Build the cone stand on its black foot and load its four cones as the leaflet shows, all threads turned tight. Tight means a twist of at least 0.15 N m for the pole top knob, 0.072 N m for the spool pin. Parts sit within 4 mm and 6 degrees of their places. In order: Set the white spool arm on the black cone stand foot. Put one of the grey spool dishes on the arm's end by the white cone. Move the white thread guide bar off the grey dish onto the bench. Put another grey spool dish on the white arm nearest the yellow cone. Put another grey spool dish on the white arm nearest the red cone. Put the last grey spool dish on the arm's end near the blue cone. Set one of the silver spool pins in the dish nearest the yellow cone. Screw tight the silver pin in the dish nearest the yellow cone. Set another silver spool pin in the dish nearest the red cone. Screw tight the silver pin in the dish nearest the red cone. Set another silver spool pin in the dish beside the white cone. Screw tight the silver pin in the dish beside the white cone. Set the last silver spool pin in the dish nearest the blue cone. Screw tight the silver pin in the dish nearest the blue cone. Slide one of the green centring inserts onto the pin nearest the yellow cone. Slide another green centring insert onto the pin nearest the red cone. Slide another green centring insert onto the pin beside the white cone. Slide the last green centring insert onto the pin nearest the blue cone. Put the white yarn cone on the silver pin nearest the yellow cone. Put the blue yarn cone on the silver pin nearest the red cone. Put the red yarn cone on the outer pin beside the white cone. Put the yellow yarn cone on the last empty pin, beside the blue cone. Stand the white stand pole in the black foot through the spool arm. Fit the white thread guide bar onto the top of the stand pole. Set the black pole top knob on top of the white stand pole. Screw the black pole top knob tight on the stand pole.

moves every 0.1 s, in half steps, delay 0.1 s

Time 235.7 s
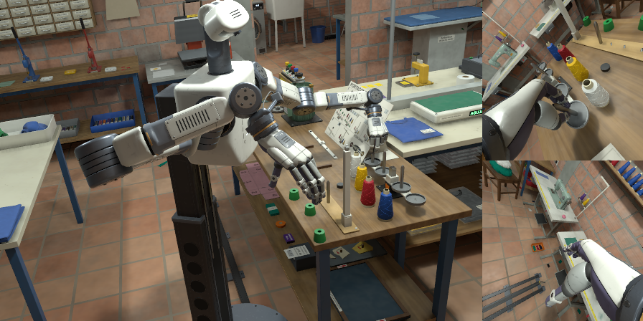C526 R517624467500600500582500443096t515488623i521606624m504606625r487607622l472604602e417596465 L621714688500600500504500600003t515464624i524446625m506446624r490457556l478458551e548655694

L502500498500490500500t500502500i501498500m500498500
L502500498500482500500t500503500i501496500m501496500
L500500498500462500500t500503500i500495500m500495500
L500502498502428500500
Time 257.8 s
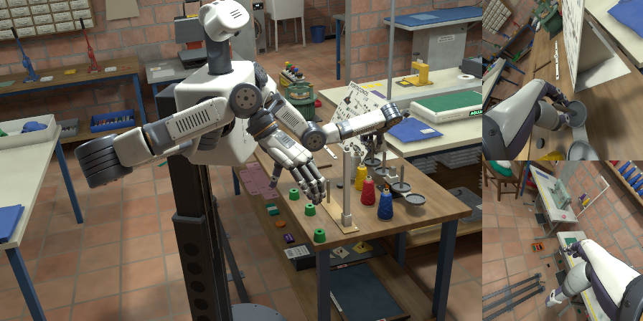C526 R517624467500600500582500443096t515488623i521606624m504606625r487607622l472604602e417596465 L621715688500600500545500411010t515466624i524442626m506440625r490460566l478461559e551676653

L498502500500510500500t500501500i500506499
L498502500500510500500t500499500i499502500m501500500
L498502498500516500500t501493498i498503499m500502499r500500499
L500500498500530500500t501485495i498505497m500504497r500500497l501500497
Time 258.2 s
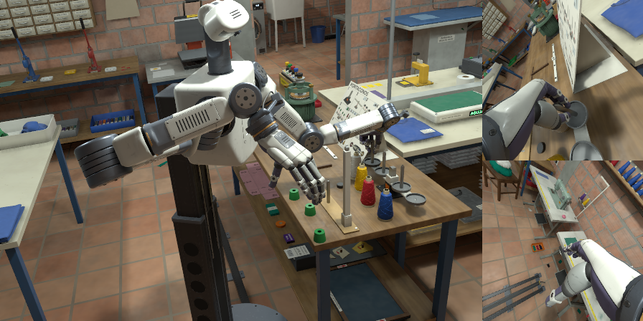C526 R517624467500600500582500443096t515488623i521606624m504606625r487607622l472604602e417596465 L620715688500600500539500408006t515466625i524446626m507443625r490460566l478461559e548678654

L500500500500560500500t501485495i498507497m499506497
L500500500500590500500t501489496i499506497m499505497r500500497
L498500500500610500500i498507498r500500497l501499498e408534572
L498500500500614500500t501487495i498508497m500506497l501499498
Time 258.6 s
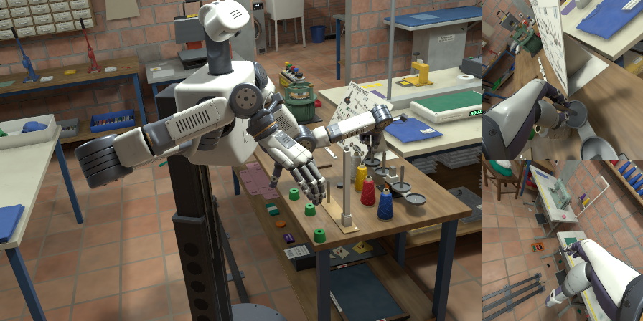C526 R517624466500600500582500443096t515488623i521606624m504606625r487607622l472604602e417596465 L620715688500600500495500400003t516463624i524446625m506443625r490460563l479461556e535685662

L500500502500616500500t500486495r500500497l500500498
L500500502500616500500t500485495i498508497r500500497l500500498e419490599
L500498500500616498500m500507497l500500498
L500500500500616498500r500499497l500499498
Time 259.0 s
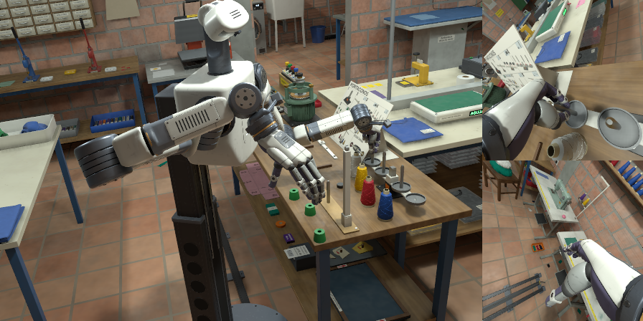C526 R517624467500600500582500443096t515488623i521606624m504606625r487607622l472604602e417596465 L620715688499600501426500432003t516463624i524446625m506443624r490460559l479460554e519683681

L500500500498614498500
L500500500498614500500
L502500500498614500500r499499499l500499499
L502500500498610500500e526432564
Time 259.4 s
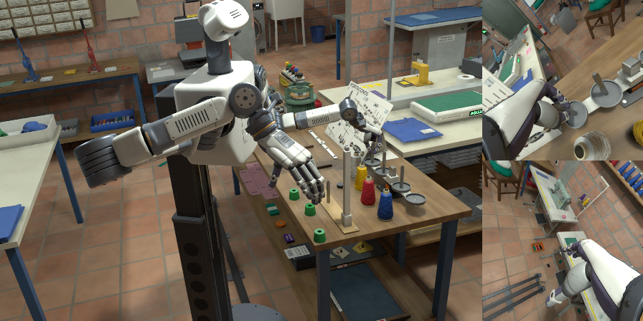C526 R517624467500600500582500443096t515488623i521606624m504606625r487607622l472604602e417596465 L620715688499600501400499503003t516463624i524446625m506443625r490459557l479459552e515671700

L502500500498608500500
L502498500498608500500r500498499
L502498500500612498500
L502500498500614498500
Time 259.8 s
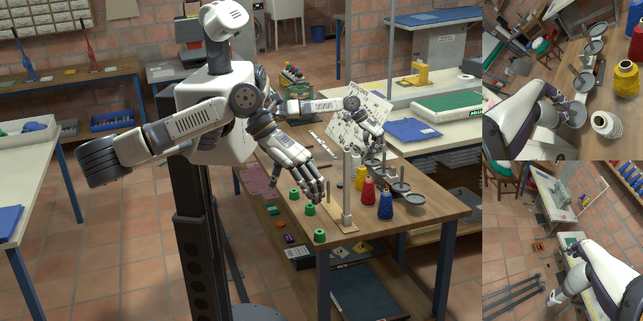C526 R517624467500600500582500443096t515488623i521606624m504606625r487607622l472604602e417597465 L620715688499600501427499569003t515463624i524446625m506443625r490458556l478458551e526662704

L502500498500616498500
L502498498498612500500
L502498498498580500500
L501498496500540502500
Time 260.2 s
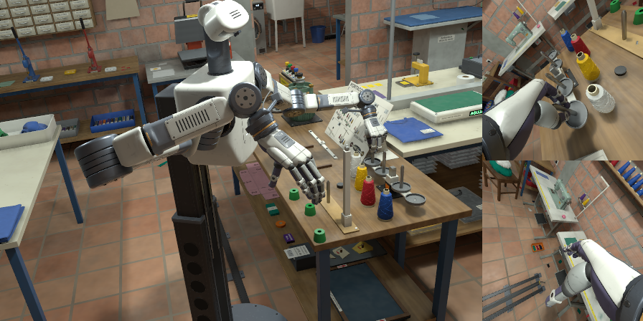C526 R517624467500600500582500443096t515488623i521606624m504606625r487607622l472604602e417597465 L620715689501600500486500599003t515464624i524446625m506444625r490457556l478458551e542657698

hold
hold
L500500498t499484494m499506497
hold
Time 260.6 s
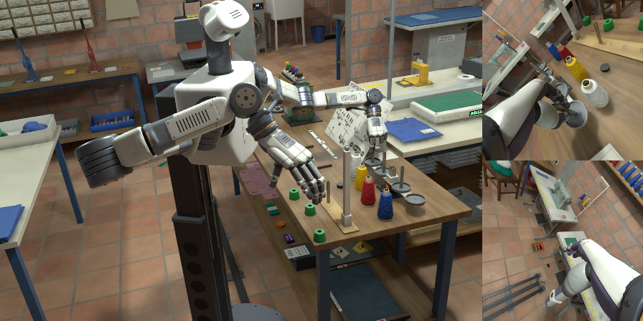C526 R517624467500600500582500443096t515488623i521606624m504606625r487607622l472604602e417597465 L620714688500600500503500600003t516464624i524446625m506444625r490457556l478458551e548655695

Lt499489496i499505498m500504498
L502502498500496500500t500497499i500501499m501501499
L500502498500492500500t501501500i500499500m501499500
L500500498500482500500t500503500i500496500m500496500
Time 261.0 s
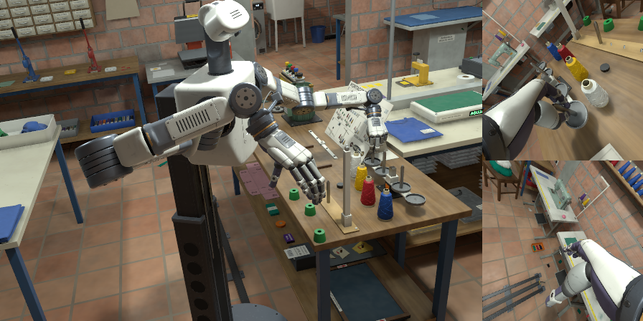C526 R517624467500600500582500443096t515488623i521606624m504606625r487607622l472604602e417597465 L620715688500600500502500600005t515465624i524446625m507443624r490457556l478458551e547655695

L500498498500468500500t500504500i500495500m500495500
L500502498502434500500
L500502500502404500500m500499500
L498500500500386498500i500498500e388534541
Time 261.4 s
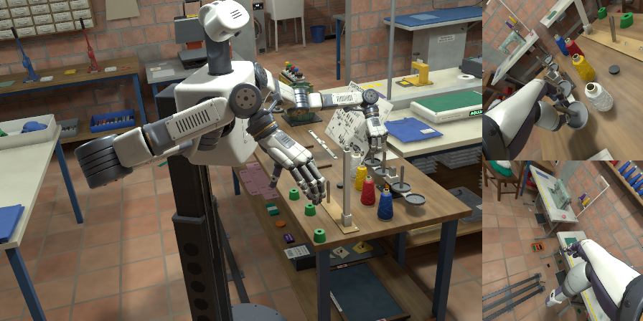C526 R517624466500600500582500443096t515488623i521606624m504606625r487607622l472604602e417597465 L621715688500600501480499598013t515469624i524442625m507439624r490457556l478458551e541657699

L498498500500384498500t500499500i500497500m500500501r500501502l500502504
L500500498500386498500m500499501r500502506l500501503e412548496
L502500498500388498500r500501504l501502506e430558474
L502500500500388498500r500503504l501501504
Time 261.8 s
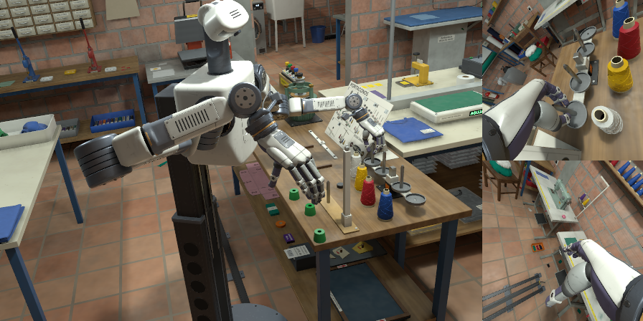C526 R516624467500600500582500443096t515488623i521606624m504606625r487607622l472604602e417596465 L620715688499600501418499557014t515468624i524439625m507439625r490458558l478460554e521664704

L500500502500388498500r500501505l501501504e471562442
L500500500500386500500t500501500r500501505
L500502500500384500500l500500502
L502500500502382500500
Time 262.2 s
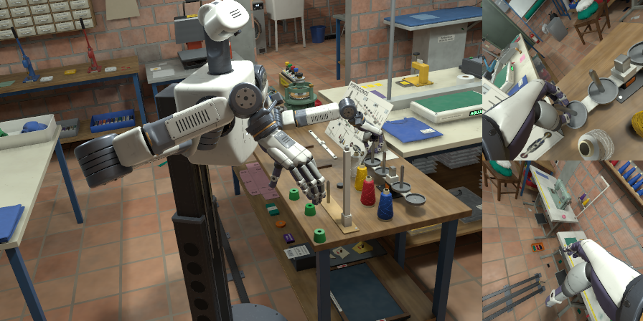C526 R517624467500600500582500443096t515488623i521606624m504606625r487607622l472604602e417596465 L620715688500600499403500476015t515468624i524438625m507438625r490460565l479461559e515679689

L502502500502382502500
L502500498502380502500
L502500498500382502500
L502500498500384502500
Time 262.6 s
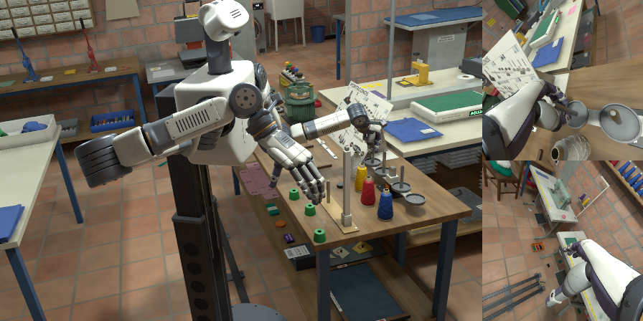C526 R517624467500600500582500443096t515488623i521606624m504606625r487607622l472604602e417596465 L620715689501600500449500414015t515469624i524438625m507438625r490460566l478461560e527686668

L502502498500384502500e599476420
L500502498501382504500
L500500498501388504500
L501498496500422502500
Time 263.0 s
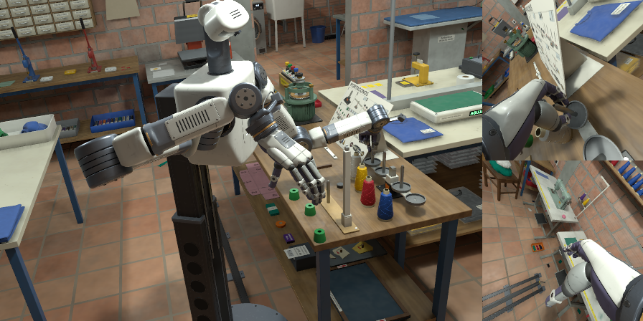C526 R517624467500600500582500443096t515488623i521606624m504606625r487607622l472604602e417596465 L620715689501600500524500403016t515469624i524438625m507438625r490460566l478461560e546680654

L501498494500464502500
hold
hold
L498500500
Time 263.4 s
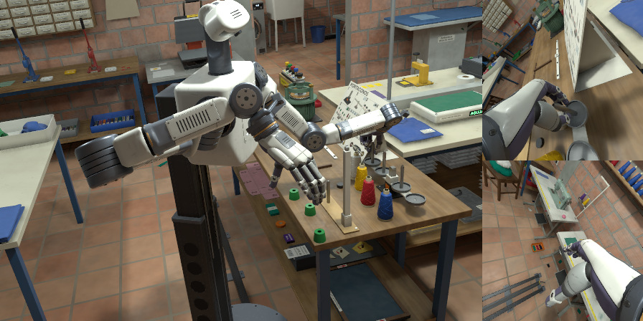C526 R517624466500600500582500443096t515488623i521606624m504606625r487607622l472604602e417596465 L620715688501600500547500412016t515469624i524438625m507438625r490460566l478461560e551677652

Lt500495500i500504500m500505500
L500500500500504500500
L500500500500508500500i500504500m500505500
L500500500500510500500t500496500i499505500m500506500
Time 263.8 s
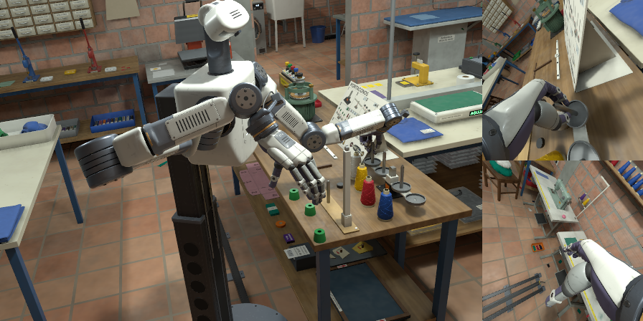C526 R517624467500600500582500443096t515488623i521606624m504606625r487607622l472604602e417596465 L620715688500600500546500411008t515466624i524441625m507442625r490460566l478461560e550677652

L500500500500508500500t500501500
L500500500500508500500t500499500i499500500m500501500
L500500500500512500500t500492498i499502499m499503498r500500499l500500499
L500502500500520500500t501485495i499505498m499505497r500500497l501500497
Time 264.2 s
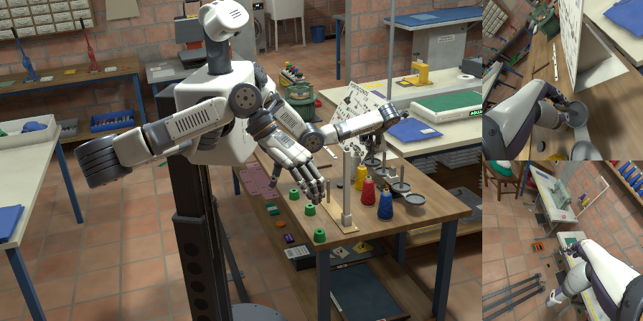C526 R517624467500600500582500443096t515488623i521606624m504606625r487607622l472604602e417596465 L620714688500600500540500409007t515466625i524443626m507445626r490460566l478461560e548678653

L500500500500542500500t501481493i499508497m499507496
L500500500500574500500t501483494r500500497
L500500502500600500500i498510496m500508496r500500497l501500497e414536563
L498500502500612500500
